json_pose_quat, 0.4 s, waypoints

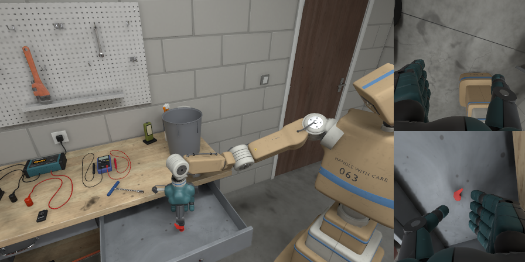R 652 -485 98, 0 0 -100, -64 -77 0, 52, tips 0 -40 180, 43 37 183, 14 37 183, -14 37 183, -43 37 183. L 649 242 60, -5 0 -100, 0 -100 0, 156, tips 0 97 180, 43 -93 183, 14 -93 183, -14 -93 183, -43 -93 183. Camera 1025 101 871, -56 -69 -46, -77 64 -3
{"right": {"position": [0.652, -0.485, 0.098], "rotation": [0.001, -0.941, 0.339, 0.002], "gripper": 0.052, "thumb": [0.000, -0.040, 0.180], "index": [0.043, 0.037, 0.183], "middle": [0.014, 0.037, 0.183], "ring": [-0.014, 0.037, 0.183], "little": [-0.043, 0.037, 0.183]}, "left": {"position": [0.649, 0.242, 0.060], "rotation": [0.002, -1.000, 0.000, 0.025], "gripper": 0.156, "thumb": [0.000, 0.097, 0.180], "index": [0.043, -0.093, 0.183], "middle": [0.014, -0.093, 0.183], "ring": [-0.014, -0.093, 0.183], "little": [-0.043, -0.093, 0.183]}}

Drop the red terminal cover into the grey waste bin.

{"right": {"position": [0.658, -0.485, 0.067], "rotation": [0.001, -0.941, 0.339, 0.001], "thumb": [0.000, -0.041, 0.180], "index": [0.043, 0.038, 0.183], "middle": [0.014, 0.038, 0.183], "ring": [-0.014, 0.038, 0.183], "little": [-0.043, 0.038, 0.183]}, "left": {"position": [0.649, 0.241, 0.059]}}
